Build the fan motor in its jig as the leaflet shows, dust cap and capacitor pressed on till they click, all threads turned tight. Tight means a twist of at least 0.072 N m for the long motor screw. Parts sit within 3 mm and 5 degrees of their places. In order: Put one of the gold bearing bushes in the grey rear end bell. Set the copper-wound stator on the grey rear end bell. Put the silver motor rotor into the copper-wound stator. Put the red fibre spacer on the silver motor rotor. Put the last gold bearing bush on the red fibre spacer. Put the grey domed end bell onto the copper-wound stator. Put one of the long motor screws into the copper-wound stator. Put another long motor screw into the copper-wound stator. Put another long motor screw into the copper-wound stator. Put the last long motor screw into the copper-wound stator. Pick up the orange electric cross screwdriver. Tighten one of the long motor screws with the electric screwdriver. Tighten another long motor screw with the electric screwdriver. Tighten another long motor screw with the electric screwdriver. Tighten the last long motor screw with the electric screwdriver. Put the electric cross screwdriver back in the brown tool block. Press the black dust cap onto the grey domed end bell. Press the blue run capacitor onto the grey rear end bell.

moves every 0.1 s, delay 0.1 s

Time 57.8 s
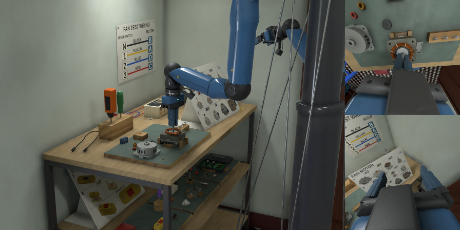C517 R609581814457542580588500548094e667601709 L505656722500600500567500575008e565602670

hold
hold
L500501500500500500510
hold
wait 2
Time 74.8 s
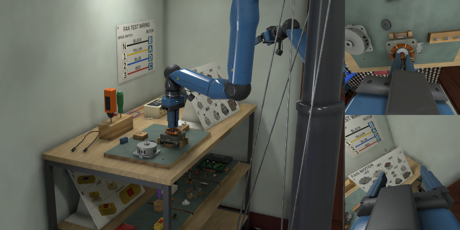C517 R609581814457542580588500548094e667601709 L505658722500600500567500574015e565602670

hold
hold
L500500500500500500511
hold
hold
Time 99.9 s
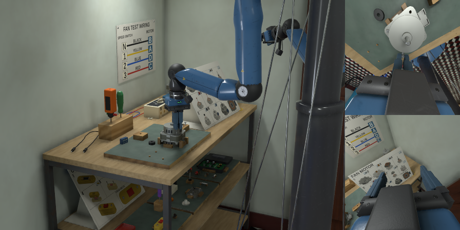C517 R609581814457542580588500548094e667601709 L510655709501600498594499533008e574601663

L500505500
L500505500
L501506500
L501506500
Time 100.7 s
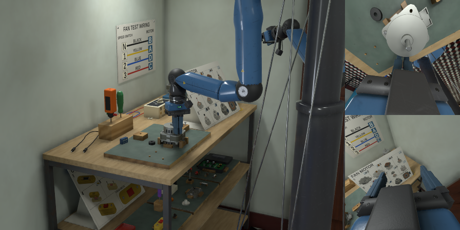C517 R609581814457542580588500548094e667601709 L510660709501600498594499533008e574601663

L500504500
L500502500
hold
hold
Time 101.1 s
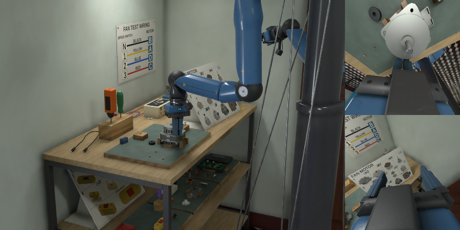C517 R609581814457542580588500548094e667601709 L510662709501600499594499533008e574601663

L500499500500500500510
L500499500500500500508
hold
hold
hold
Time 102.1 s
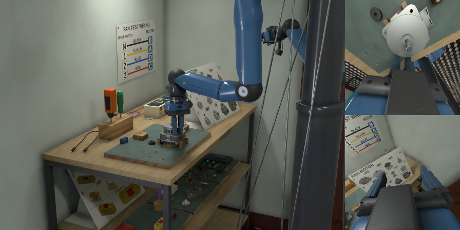C517 R609581814457542580588500548094e667601709 L510658709501600499594500534016e574601663

L507461515500486500503
L514473529500483500500
L515486541500482500500
L513495550500483500500
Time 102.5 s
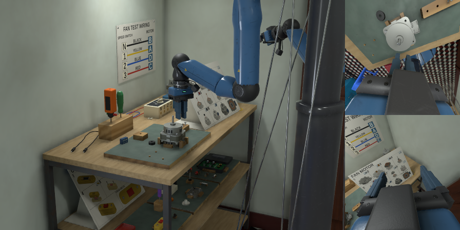C517 R609581814457542580588500548094e667601709 L514644718501600499584500554016e571601664

L509499554500485500500
L505500555501486500500
L502502554501486500500
L502505554501485500500
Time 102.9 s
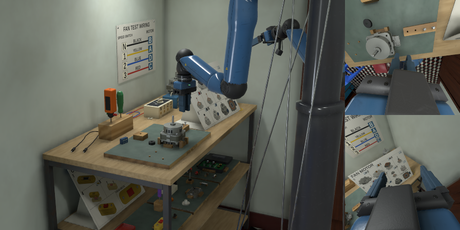C517 R609581814457542580588500548094e667601709 L518644741500600499570501572019e562601674

L501516548501484500500
L501532536501483500500
L501537523501485500500
L500532512501490500500
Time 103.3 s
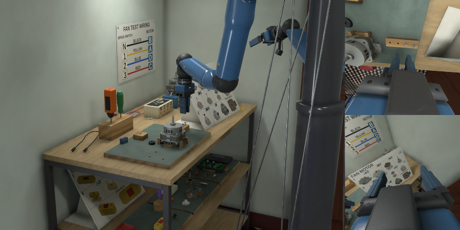C517 R609581814457542580588500548094e667601709 L518654759500600499550501587019e556599689

L500521504501494500500
L500509501
L500502500
hold
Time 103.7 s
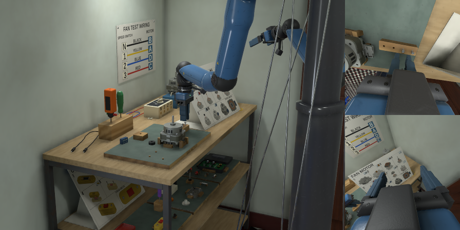C517 R609581814457542580588500548094e667601709 L518661762500600499543501590019e555598691

hold
hold
L499507500
L499514500
L500514500
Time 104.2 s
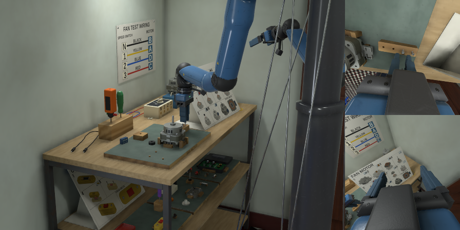C517 R609581814457542580588500548094e667601709 L518664762500600499543500590019e555598691

L500511500
L500506500
hold
hold
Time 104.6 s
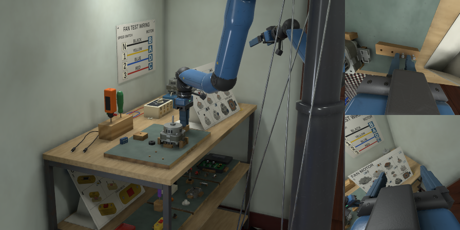C517 R609581814457542580588500548094e667601709 L518668762500600500543500590019e554598692

L500500500501500500481
hold
hold
hold
hold
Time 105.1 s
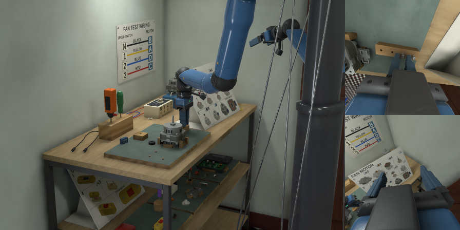C517 R609581814457542580588500548094e667601709 L518668762500600500543500590015e554598691

hold
hold
hold
L501492500
L501485500
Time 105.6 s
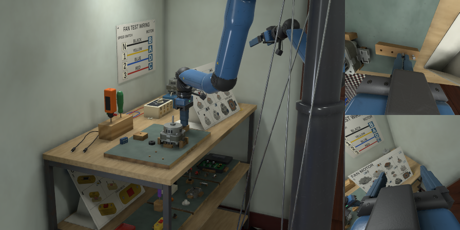C517 R609581814457542580588500548094e667601709 L518667762500600500543500590008e554598691

L500479500
L500476499499498500500
L500477496499492500500
L500480492500485500500
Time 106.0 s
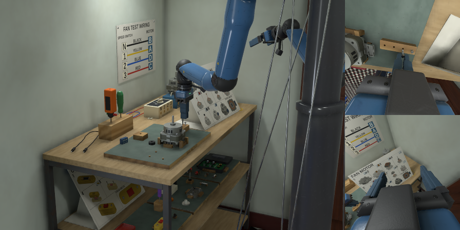C517 R609581814457542580588500548094e667601709 L518658761500600500540500591008e555598690

L500485484500482500500
L500489476500482500500
L500494469500482500500
L500498466499481500500
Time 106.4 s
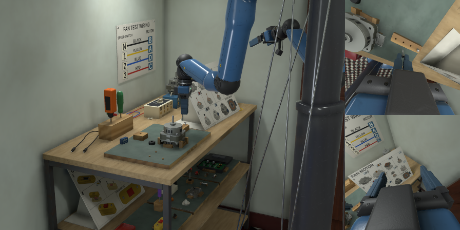C517 R609581814457542580588500548094e667601709 L518652753500600501515499599008e557600685

L500500465499481500500
L500500466500482500500
L500500467500482500500
L500500469499483500500
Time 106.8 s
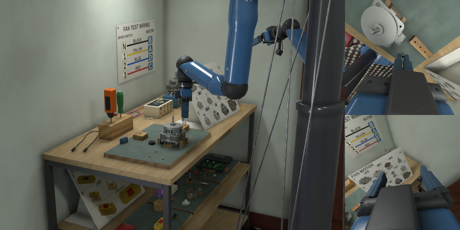C517 R609581814457542580588500548094e667601709 L518651738500600500486500599008e563601674

L500500475499486500500
L500500482500490500500
L500500491500495500500
L500500497
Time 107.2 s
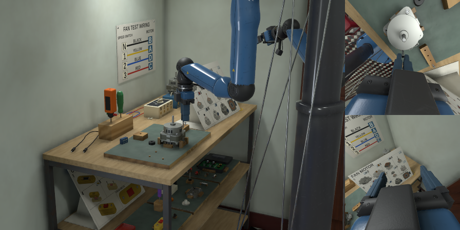C517 R609581814457542580588500548094e667601709 L518651728500600500467500594008e568602666

L500500500
hold
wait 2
L500501499
L500503499
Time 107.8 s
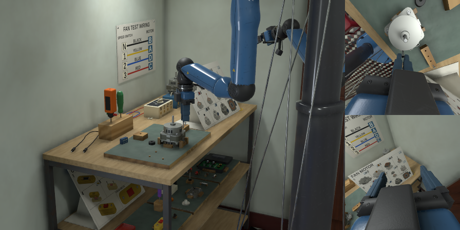C517 R609581814457542580588500548094e667601709 L518652728500600500467500594008e568602666

L500505498501499500500
L500505498
L501505499501500499500
L501505499
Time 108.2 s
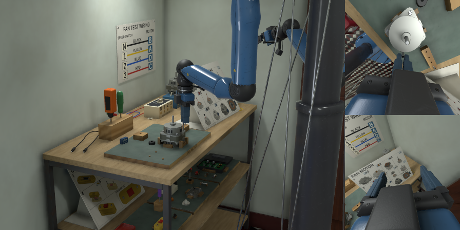C517 R609581814457542580588500548094e667601709 L518653727500600501466499594008e569601665

L500505499
L500505500
L500506500
L500505500
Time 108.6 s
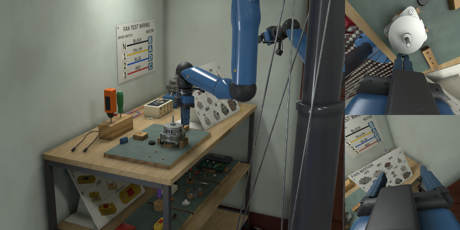C517 R609581814457542580588500548094e667601709 L518656727501600501466499594008e569601665

L500505500
L500505500
L500505500
L500505500
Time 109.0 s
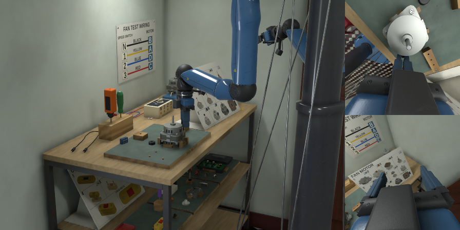C517 R609581814457542580588500548094e667601709 L518658727501600501466499594008e569601665

L500505500
L500506500
L500505500
hold
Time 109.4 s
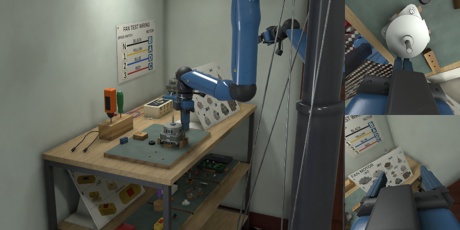C517 R609581814457542580588500548094e667601709 L518661727501600501466499594008e569601665

L500499500
L500500500
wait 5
L500500500500500500510
L500500500500500500508
hold
hold
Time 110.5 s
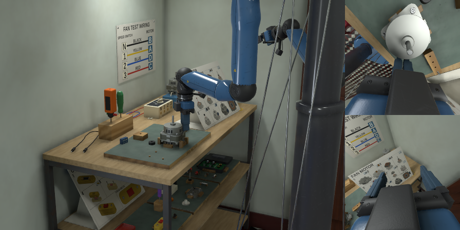C517 R609581814457542580588500548094e667601709 L518662727501600501466499594008e569601665

hold
hold
L500496500
L500490500
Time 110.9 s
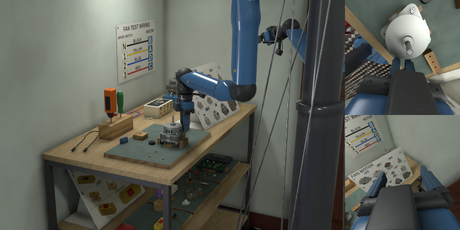C517 R609581814457542580588500548094e667601709 L518662727501600501466499594016e569601665

L501487509500498500500
L502489525499495500500
L502493539499493501503
L503497546500493500500
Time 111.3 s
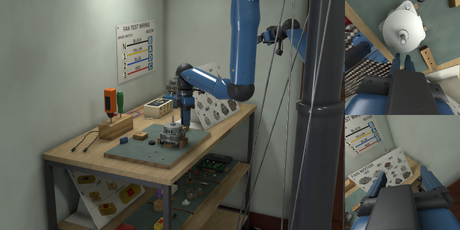C517 R609581814457542580588500548094e667601709 L519657732501600501463499593016e566602668

L503499548500493500500
L503499548500493500500
L504501547500493500500
L504505545500493500500
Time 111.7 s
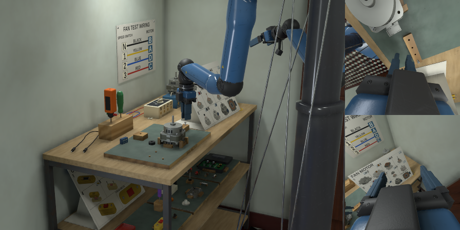C517 R609581814457542580588500548094e667601709 L520656753500600500453500588019e558600683

L503509538500494500500
L502512526500495500500
L500510513501496500500
L500504504
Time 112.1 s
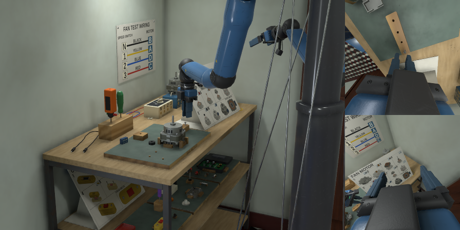C517 R609581814457542580588500548094e667601709 L521660769500600499444501583019e553596697

hold
hold
hold
hold
